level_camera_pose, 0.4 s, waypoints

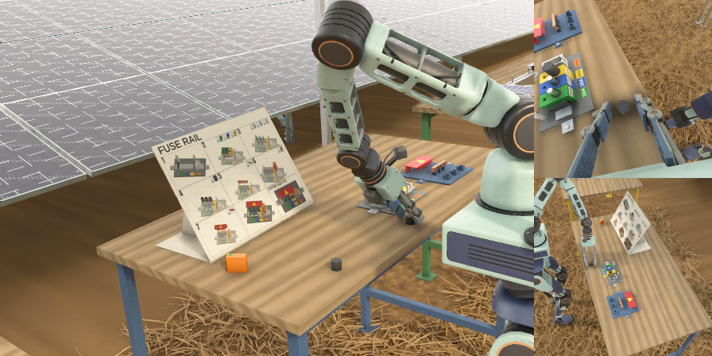R 301 613 1430, 51 76 41, 63 0 -78, 46. Base. Camera 1491, -3 32 95, 100 8 0
R575653608551576541563500422046 B500500500

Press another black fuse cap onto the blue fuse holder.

R575653608551576541563499423006
